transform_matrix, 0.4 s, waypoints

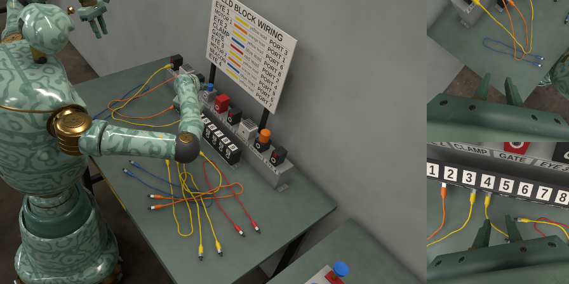R 531 -188 964, 22 9 -97, 42 -91 1, 32. L 411 311 1115, 16 -30 -94, -89 -45 -1, 32. Base. Camera -125 -1019 1937, 49 51 -71, 79 -60 12
right matrix: 0.881 0.420 0.215 0.531 0.410 -0.907 0.093 -0.188 0.234 0.007 -0.972 0.964; gripper: 0.032
left matrix: 0.424 -0.891 0.162 0.411 -0.838 -0.453 -0.304 0.311 0.344 -0.007 -0.939 1.115; gripper: 0.032
base: 0.000 0.000 0.000

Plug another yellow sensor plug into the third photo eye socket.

right matrix: 0.350 0.932 0.090 0.526 0.907 -0.361 0.218 -0.268 0.236 0.005 -0.972 0.947
left matrix: 0.425 -0.891 0.161 0.412 -0.837 -0.455 -0.305 0.311 0.345 -0.005 -0.939 1.115
